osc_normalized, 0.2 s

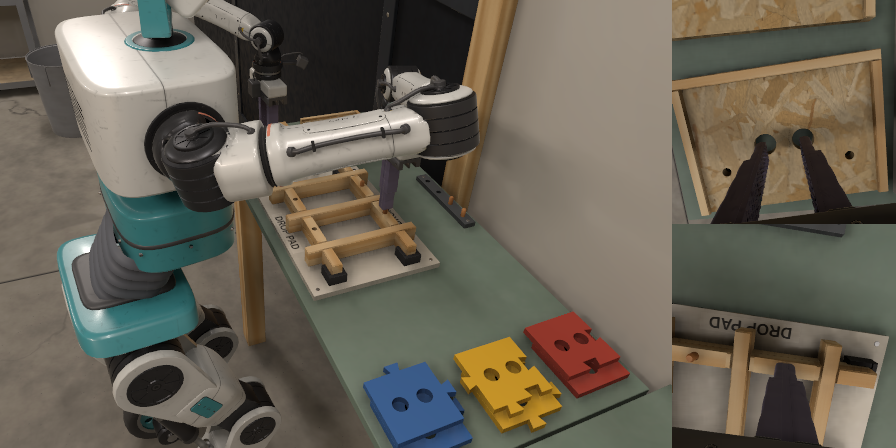R 457 -104 66, 0 0 -100, -10 -99 0, 0. L 375 300 33, 0 0 -100, -6 -100 0, 37. Base. Camera -125 -842 707, 42 68 -60, 87 -50 5

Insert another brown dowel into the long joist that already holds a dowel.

[-0.001, -0.003, -0.057, 0.000, 0.000, 0.000, 1.00, 0.000, 0.000, 0.000, 0.000, 0.000, 0.000, 0.42, 0.000, 0.000, 0.000]
